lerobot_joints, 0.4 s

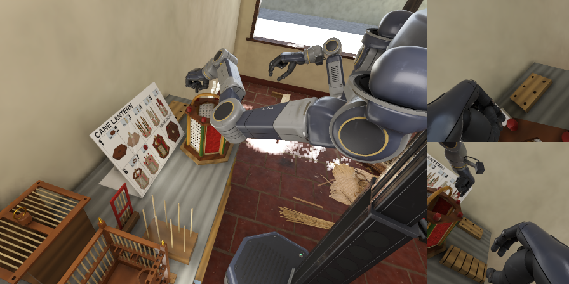R joints 84 20 -31 121 59 -92 -34, 401 -371 336, 36 8 -93, 91 19 37, 27, tips 15 26 124, 24 67 126, 7 67 125, -10 40 66, -21 39 60. L joints -13 65 -56 49 15 -62 56, 660 -127 267, 17 -10 -98, -98 8 -17, 0, tips 21 -44 80, 18 -47 124, 6 -44 74, -10 -40 66, -23 -38 60. Torso joints 723. Base. Camera 163 606 735, 35 -67 -65, -84 -53 9
{"right_j1.pos": 83.7, "right_j2.pos": 19.6, "right_j3.pos": -31.4, "right_j4.pos": 121.0, "right_j5.pos": 59.2, "right_j6.pos": -92.1, "right_j7.pos": -34.0, "right_grip.pos": 28, "right_thumb_x.pos": 14.9, "right_thumb_y.pos": 26.0, "right_thumb_z.pos": 124.3, "right_index_x.pos": 24.2, "right_index_y.pos": 67.5, "right_index_z.pos": 125.5, "right_middle_x.pos": 6.7, "right_middle_y.pos": 67.5, "right_middle_z.pos": 125.3, "right_ring_x.pos": -10.1, "right_ring_y.pos": 40.1, "right_ring_z.pos": 66.0, "right_little_x.pos": -21.5, "right_little_y.pos": 38.7, "right_little_z.pos": 59.9, "left_j1.pos": -13.2, "left_j2.pos": 64.9, "left_j3.pos": -56.3, "left_j4.pos": 49.2, "left_j5.pos": 15.1, "left_j6.pos": -61.7, "left_j7.pos": 56.2, "left_grip.pos": 0, "left_thumb_x.pos": 21.1, "left_thumb_y.pos": -44.4, "left_thumb_z.pos": 80.1, "left_index_x.pos": 17.7, "left_index_y.pos": -47.1, "left_index_z.pos": 124.3, "left_middle_x.pos": 5.7, "left_middle_y.pos": -43.8, "left_middle_z.pos": 74.1, "left_ring_x.pos": -10.0, "left_ring_y.pos": -40.0, "left_ring_z.pos": 65.9, "left_little_x.pos": -22.6, "left_little_y.pos": -38.4, "left_little_z.pos": 60.0, "t1.pos": 723.3, "forward.pos": 0.0, "left.pos": 0.0, "turn_left.pos": 0.0}

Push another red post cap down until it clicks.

{"right_j1.pos": 83.7, "right_j2.pos": 19.6, "right_j3.pos": -31.4, "right_j4.pos": 120.9, "right_j5.pos": 59.2, "right_j6.pos": -92.1, "right_j7.pos": -34.1, "right_grip.pos": 28, "right_thumb_x.pos": 15.1, "right_thumb_y.pos": 25.8, "right_thumb_z.pos": 124.3, "right_index_x.pos": 24.2, "right_index_y.pos": 67.5, "right_index_z.pos": 125.5, "right_middle_x.pos": 6.7, "right_middle_y.pos": 67.5, "right_middle_z.pos": 125.2, "right_ring_x.pos": -10.1, "right_ring_y.pos": 40.2, "right_ring_z.pos": 66.1, "right_little_x.pos": -21.2, "right_little_y.pos": 38.6, "right_little_z.pos": 59.9, "left_j1.pos": -14.1, "left_j2.pos": 63.2, "left_j3.pos": -56.7, "left_j4.pos": 46.9, "left_j5.pos": 13.5, "left_j6.pos": -58.7, "left_j7.pos": 57.4, "left_grip.pos": 0, "left_thumb_x.pos": 21.5, "left_thumb_y.pos": -43.8, "left_thumb_z.pos": 80.9, "left_index_x.pos": 17.4, "left_index_y.pos": -47.2, "left_index_z.pos": 124.0, "left_middle_x.pos": 5.7, "left_middle_y.pos": -43.9, "left_middle_z.pos": 74.0, "left_ring_x.pos": -10.0, "left_ring_y.pos": -40.0, "left_ring_z.pos": 65.9, "left_little_x.pos": -22.8, "left_little_y.pos": -38.4, "left_little_z.pos": 60.5, "t1.pos": 723.3, "forward.pos": 0.0, "left.pos": -0.1, "turn_left.pos": 0.0}
